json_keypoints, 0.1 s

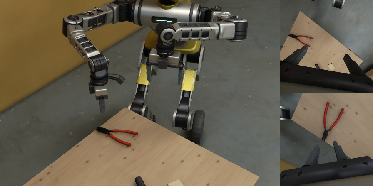R 532 -166 154, 0 0 -100, 91 41 0, 42. L 467 77 281, 0 0 -100, 0 100 0, 110. Camera 1696 319 1174, -76 -21 -61, -25 97 -2
{"right": {"points": [531.9, -166.6, 273.6, 503.5, -179.1, 153.6, 559.6, -153.8, 153.5]}, "left": {"points": [466.8, 77.4, 401.5, 467.0, 142.4, 281.5, 467.1, 12.4, 281.5]}}

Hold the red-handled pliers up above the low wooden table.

{"right": {"points": [541.7, -145.8, 260.6, 511.7, -153.5, 140.6, 571.2, -137.8, 140.5]}, "left": {"points": [466.8, 77.4, 401.4, 467.0, 142.4, 281.4, 467.1, 12.4, 281.4]}}
